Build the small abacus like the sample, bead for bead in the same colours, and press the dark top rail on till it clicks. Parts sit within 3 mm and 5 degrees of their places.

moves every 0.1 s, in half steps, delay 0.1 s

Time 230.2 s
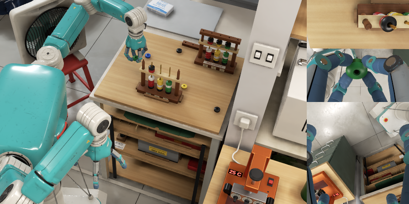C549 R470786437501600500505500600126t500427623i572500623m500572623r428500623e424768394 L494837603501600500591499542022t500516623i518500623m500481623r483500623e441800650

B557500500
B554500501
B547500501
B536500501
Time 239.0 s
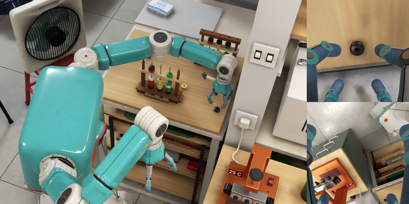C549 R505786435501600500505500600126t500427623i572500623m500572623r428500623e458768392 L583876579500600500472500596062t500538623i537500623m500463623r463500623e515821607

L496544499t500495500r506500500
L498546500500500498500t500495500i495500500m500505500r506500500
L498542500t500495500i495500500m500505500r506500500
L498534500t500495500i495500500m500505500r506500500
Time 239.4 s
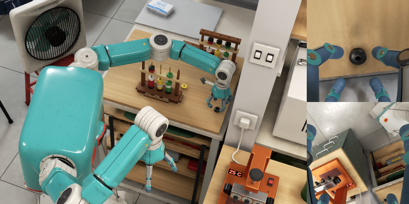C549 R505786435501600500505500600126t500427623i572500623m500572623r428500623e458768392 L582885579500600500472500596052t500532623i533500623m500467623r468500623e515825607

L498522500t500495500i495500500m500505500r506500500
L498512500t500495500i495500500m500505500r506500500
L498504500t500495500i495500500m500505500r506500500
L500502500t500495500i495500500m500505500r506500500
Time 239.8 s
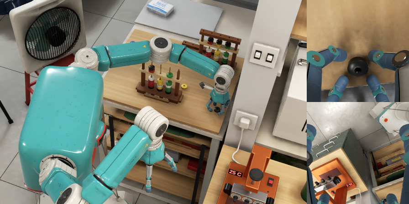C549 R505786435501600500505500600126t500427623i572500623m500572623r428500623e458768392 L582891579500600500472500596040t500526623i527500623m500473623r475500624e515828607

Lt500495500i495500500m500505500r506500500
Lt500495500i495500500m500505500r506500500
Lt500495500i495500500m500505500r506500500
Lt500495500i495500500m500505500r506500499
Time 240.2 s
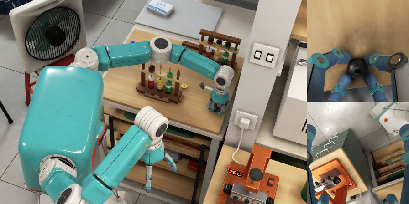C549 R505786435501600500505500600126t500427623i572500623m500572623r428500623e458768392 L582892579500600500472500596029t500520623i522500623m500478623r481500624e515829606

Lt500495500i494500500m500505500r507500499
L496496499t500498499i496500499m500504499r505500498
L496486501500502500500t500495497i491500496m500509496r510500495
L494474503500504500500t500494496i490500495m500509495r511500494
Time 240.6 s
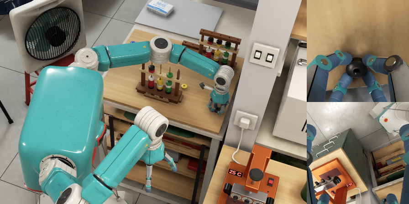C549 R505786435501600500505500600126t500427623i572500623m500572623r428500623e458768392 L582892579501600500472500596024t500517624i520500624m500481624r483500625e515828607

L487454504500508500500i491500495r510500495
L481440508500512500500r509500496
L468428512500522500500t500495498
L458422515500530500500
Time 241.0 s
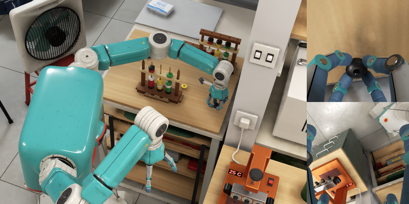C549 R505786435501600500505500600126t500427623i572500623m500572623r428500623e458768392 L580884580501600500477500597022t500517623i519500623m500481623r484500623e514824611

L451422518500534502500
L451426518500536502500
L449432520500538500500
L449432520500536500500
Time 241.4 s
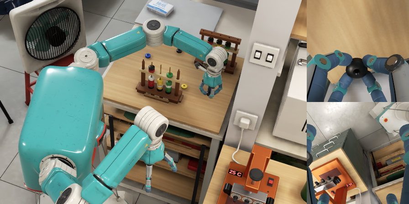C549 R505786435501600500505500600126t500427623i572500623m500572623r428500623e458768392 L570868584500600500502500600022t500517623i519500623m500481623r484500623e508815621

L449430520500536502500
L451430518500536502500
L451432518500536500500e466464530
L451436520500536500500
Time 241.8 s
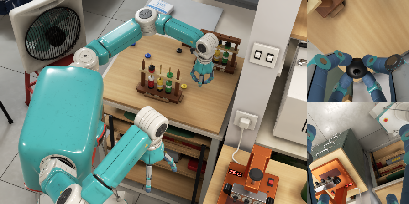C549 R505786435501600500505500600126t500427623i572500623m500572623r428500623e458768392 L560853588500600500529500596022t500517623i519500623m500481623r484500623e501808630

L449442520500536502500
L449450518500538502500
L451458518500538500500
L451466520500536500500
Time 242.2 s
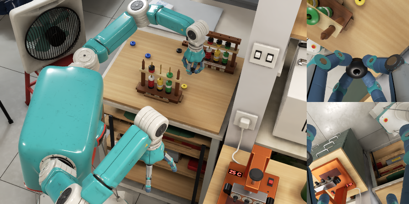C549 R505786435501600500505500600126t500427623i572500623m500572623r428500623e458768392 L549841592500600500554500584022t500517623i519500623m500481623r484500623e493802636

L451474520500536502500
L451482518500536502500
L449492518500536500500
L451498518500534500500
